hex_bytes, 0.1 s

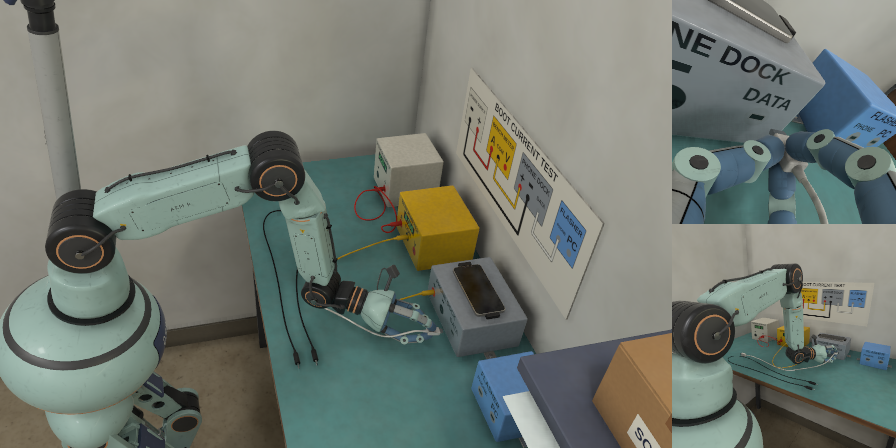R 224 1060 905, 94 18 -31, -29 -10 -95, 5, tips 0 -9 146, 10 4 147, -11 5 146. Base. Camera 1119, 1 65 76, 100 -2 0

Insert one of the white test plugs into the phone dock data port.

7E67E782B8198027EFFFF8008008008008008007ED80A80E800800800
